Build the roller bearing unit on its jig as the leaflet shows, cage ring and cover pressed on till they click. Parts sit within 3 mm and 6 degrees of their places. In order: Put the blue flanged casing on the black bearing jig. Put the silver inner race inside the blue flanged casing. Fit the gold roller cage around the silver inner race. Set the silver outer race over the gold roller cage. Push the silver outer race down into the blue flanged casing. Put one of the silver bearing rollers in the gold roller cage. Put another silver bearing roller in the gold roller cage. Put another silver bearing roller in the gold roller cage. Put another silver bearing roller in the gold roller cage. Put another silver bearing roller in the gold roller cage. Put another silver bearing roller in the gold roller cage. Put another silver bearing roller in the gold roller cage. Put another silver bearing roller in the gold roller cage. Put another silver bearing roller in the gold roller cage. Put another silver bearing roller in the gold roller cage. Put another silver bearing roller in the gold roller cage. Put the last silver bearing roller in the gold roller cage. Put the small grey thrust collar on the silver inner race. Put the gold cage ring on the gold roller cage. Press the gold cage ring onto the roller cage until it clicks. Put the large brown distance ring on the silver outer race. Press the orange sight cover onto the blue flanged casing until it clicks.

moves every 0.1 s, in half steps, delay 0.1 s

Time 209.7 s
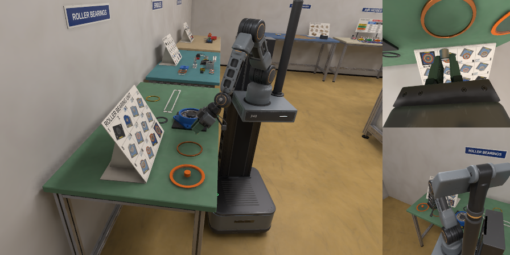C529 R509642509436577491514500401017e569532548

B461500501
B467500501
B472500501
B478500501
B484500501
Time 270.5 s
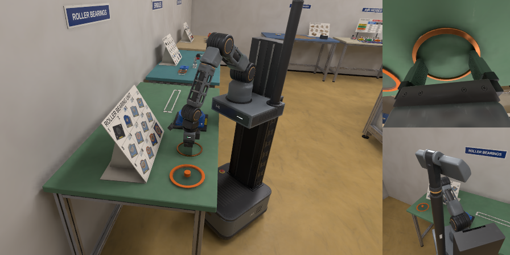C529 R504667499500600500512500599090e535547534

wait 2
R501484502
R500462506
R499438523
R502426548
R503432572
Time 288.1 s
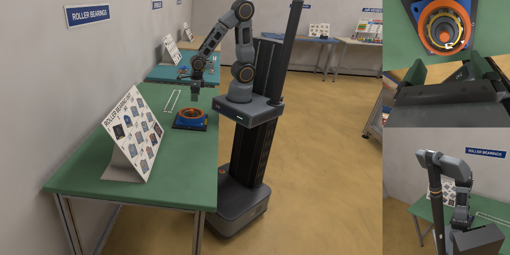C529 R512628573500600500512500599094e564514582

done
